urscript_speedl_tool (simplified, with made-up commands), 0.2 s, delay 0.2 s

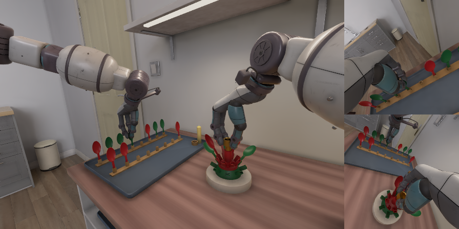R 152 195 457, 0 100 0, -43 0 90, 17, tips 22 39 152, 34 77 154, 8 77 154. L -205 242 714, -2 100 -1, 76 1 -65, 0, tips 21 -51 152, 33 -65 153, 8 -64 154. Base. Camera 323, -2 23 97, 100 7 0

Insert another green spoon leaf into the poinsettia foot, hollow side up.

right: speedl(in_tool([-0.005, 0.002, -0.035, -0.02, -0.02, 0.26]), a=5)
right: rq_move(251)
right: set_thumb([0.000, 0.000, 0.000])
right: set_index([0.000, 0.000, 0.000])
right: set_middle([0.000, 0.000, 0.000])
left: speedl(in_tool([0.006, 0.007, -0.096, -0.09, -0.02, 0.01]), a=5)
left: rq_move(255)
left: set_thumb([0.000, 0.000, 0.000])
left: set_index([0.000, 0.000, 0.000])
left: set_middle([0.000, 0.000, 0.000])
set_base([0.000, 0.000, 0.00])
